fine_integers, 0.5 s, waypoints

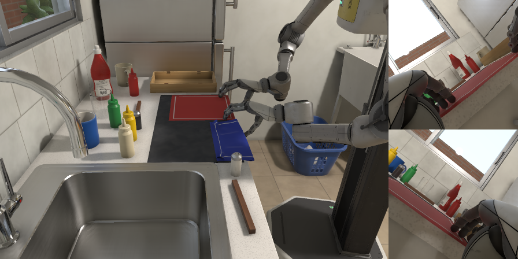R 497 -59 890, 64 12 -76, 75 14 65, 88, tips 10 -1 134, 25 104 135, 7 104 136, -12 104 132. L 455 148 891, 65 -7 -76, -76 8 -65, 88, tips 10 0 133, 25 -104 135, 6 -103 135, -12 -103 132. Base. Camera 431 1155 1400, 16 -87 -47, -98 -18 0
49722,-5902,89047,16614,19908,7327,8849,1021,-80,13355,2538,10366,13509,670,10412,13550,-1160,10367,13164,45530,14844,89051,-17302,19131,-7056,8764,1030,42,13330,2456,-10352,13515,630,-10332,13502,-1163,-10281,13170,0,0,0

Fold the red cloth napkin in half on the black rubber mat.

48362,-6275,88777,16666,19979,7238,7337,1059,-75,13361,2415,9455,13612,577,9501,13545,-1156,10377,13164,44092,14605,88756,-17385,19330,-6839,7282,1051,36,13335,2455,-9556,13615,638,-9791,13523,-1160,-10290,13170,0,7,-5
